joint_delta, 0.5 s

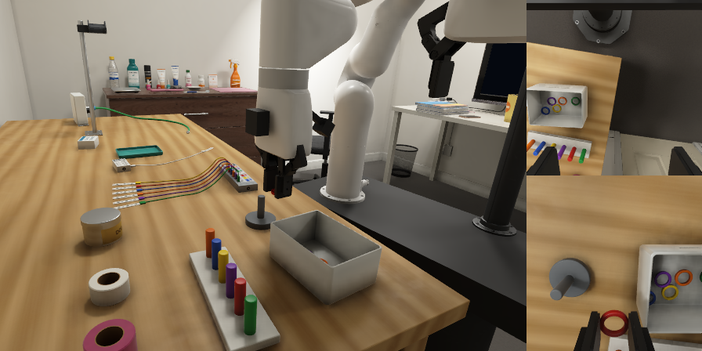R joints 136 17 -115 133 19 55 -168, 439 -166 113, 0 0 -100, 6 100 0, 25. L joints 46 -15 -8 114 -2 81 -141, 381 90 281, 0 0 -100, 0 100 0, 89. Camera 776 236 306, -57 -75 -34, -80 59 4

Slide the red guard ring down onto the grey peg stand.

R592529334564491499423492 L500499500500500499500500
